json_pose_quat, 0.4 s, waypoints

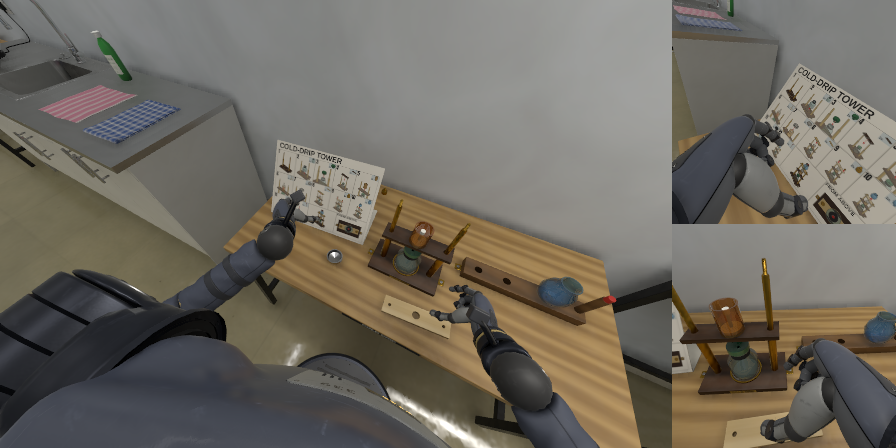R 384 -164 891, 28 53 -80, 89 -45 1, 48, tips 15 3 124, 15 90 125, 6 44 74, -10 40 66, -21 39 60. L 489 264 940, 69 -30 -66, -40 -92 0, 48, tips 15 -3 125, 15 -90 126, 6 -43 75, -10 -40 66, -21 -39 59. Base. Camera 119 26 1452, 56 21 -80, 35 -94 0
{"right": {"position": [0.384, -0.164, 0.891], "rotation": [0.159, -0.809, -0.497, -0.270], "gripper": 0.048, "thumb": [0.015, 0.003, 0.124], "index": [0.015, 0.090, 0.125], "middle": [0.006, 0.044, 0.074], "ring": [-0.010, 0.040, 0.066], "little": [-0.021, 0.039, 0.060]}, "left": {"position": [0.489, 0.264, 0.940], "rotation": [0.082, 0.893, -0.184, 0.402], "gripper": 0.048, "thumb": [0.015, -0.003, 0.125], "index": [0.015, -0.090, 0.126], "middle": [0.006, -0.043, 0.075], "ring": [-0.010, -0.040, 0.066], "little": [-0.021, -0.039, 0.059]}, "base": [0.000, 0.000, 0.000]}

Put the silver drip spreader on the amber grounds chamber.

{"right": {"position": [0.352, -0.179, 0.852], "rotation": [0.163, -0.837, -0.357, -0.382], "ring": [-0.010, 0.041, 0.065]}, "left": {"position": [0.455, 0.209, 0.806], "rotation": [0.070, 0.899, -0.163, 0.400], "thumb": [0.015, -0.003, 0.124], "index": [0.015, -0.090, 0.125], "ring": [-0.010, -0.040, 0.067], "little": [-0.021, -0.039, 0.060]}}
